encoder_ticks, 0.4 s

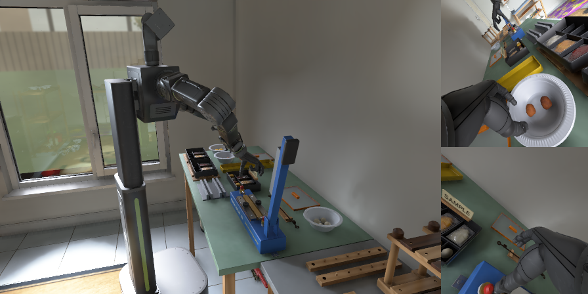R joints 17 87 -66 131 6 -55 101, 344 -359 142, 0 0 -100, 94 -34 0, 74, tips 13 -4 105, 20 83 106, 6 83 105, -9 34 55, -18 33 50. L joints 54 29 -77 53 109 -58 -86, 538 152 67, 0 0 -100, 3 100 0, 22, tips 13 -15 105, 13 -63 105, 5 -37 62, -8 -33 55, -18 -33 50. Torso joints 865. Base. Camera -322 -1288 652, 46 83 -32, 87 -49 -2
2239,3041,1295,3536,2116,1419,3192,74,13,-4,105,20,83,106,6,83,105,-9,34,55,-18,33,50,2661,2382,1168,2652,3284,1388,1065,22,13,-15,105,13,-63,105,5,-37,62,-8,-33,55,-18,-33,50,865,0,0,2048

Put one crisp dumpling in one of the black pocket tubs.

2239,3041,1295,3536,2116,1419,3192,74,13,-4,105,20,83,106,6,83,105,-9,34,54,-18,33,50,2631,2369,1165,2656,3269,1436,1079,22,13,-15,105,13,-63,105,5,-37,63,-8,-33,55,-18,-33,50,865,0,0,2048
